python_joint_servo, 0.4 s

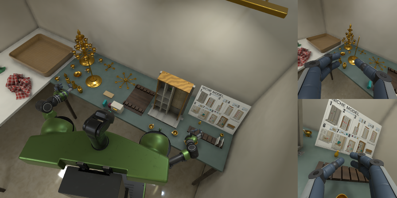R joints 59 -7 105 56 -73 5, 466 -573 923, 82 -53 -23, -37 -79 49, 13, tips 0 -16 145, 12 14 147, -12 14 147. L joints 49 11 141 70 -97 76, 501 436 1221, 91 25 -35, 26 -97 0, 34, tips 0 26 145, 12 -25 147, -12 -25 146. Torso joints 633. Base. Camera -217 -183 2276, 56 2 -83, 14 -99 6
right.servo_j([1.022, -0.115, 1.829, 0.973, -1.274, 0.087])
right.gripper.move(0.013)
right.move_thumb(0.000, -0.016, 0.145)
right.move_index(0.012, 0.014, 0.147)
right.move_middle(-0.012, 0.014, 0.147)
left.servo_j([0.853, 0.192, 2.464, 1.223, -1.694, 1.326])
left.gripper.move(0.034)
left.move_thumb(0.000, 0.026, 0.145)
left.move_index(0.012, -0.025, 0.147)
left.move_middle(-0.012, -0.025, 0.146)
torso.move(0.633)
base.move(0.000, 0.000, 0.000)

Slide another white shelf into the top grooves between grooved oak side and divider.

right.servo_j([1.294, 0.120, 1.406, 1.259, -1.508, 0.018])
left.servo_j([0.853, 0.192, 2.465, 1.222, -1.694, 1.326])
